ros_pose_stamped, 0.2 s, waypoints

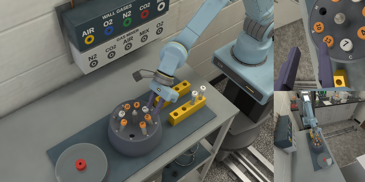R 684 58 183, 63 21 -75, -3 -96 -29, 30. Base. Camera 1033 479 966, -35 -50 -79, -82 58 -1
pose: {position: {x: 0.6836, y: 0.0581, z: 0.1831}, orientation: {x: -0.933, y: 0.064, z: -0.327, w: 0.134}}
gripper: {position: 0.0305}
base: {forward: 0.0000, left: 0.0000, turn_left: 0.000}

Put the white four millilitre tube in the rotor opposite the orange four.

pose: {position: {x: 0.6711, y: 0.0586, z: 0.1819}, orientation: {x: -0.928, y: 0.075, z: -0.344, w: 0.120}}
base: {forward: -0.0001, left: 0.0000, turn_left: 0.000}
